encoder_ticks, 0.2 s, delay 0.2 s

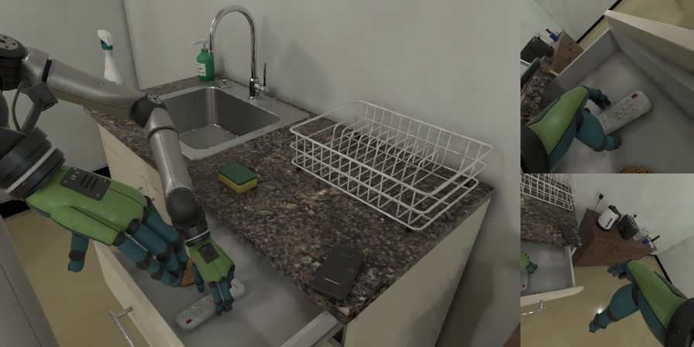R joints 97 68 -75 111 77 -79 38, 536 -310 409, 0 0 -100, 100 9 0, 96, tips 15 -12 123, 21 106 124, 4 106 125, -13 107 122, -28 104 102. L joints 61 21 -92 82 45 -41 32, 557 -34 24, 0 -1 -100, -72 70 -1, 65, tips 15 -6 124, 24 -85 125, 6 -85 125, -10 -40 63, -22 -39 56. Camera 715 -627 738, -7 84 -53, 100 8 0
3148,2818,1191,3308,2924,1144,2485,96,15,-12,123,21,106,124,4,106,125,-13,107,122,-28,104,102,2747,2285,999,2982,2562,1585,2414,65,15,-6,124,24,-85,125,6,-85,125,-10,-40,63,-22,-39,56

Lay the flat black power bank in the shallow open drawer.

3148,2818,1191,3309,2924,1144,2485,96,15,-12,123,21,106,124,4,106,125,-13,107,122,-28,104,102,2778,2308,1022,3045,2573,1534,2431,73,15,-2,125,24,-90,125,7,-91,125,-10,-40,65,-22,-39,59
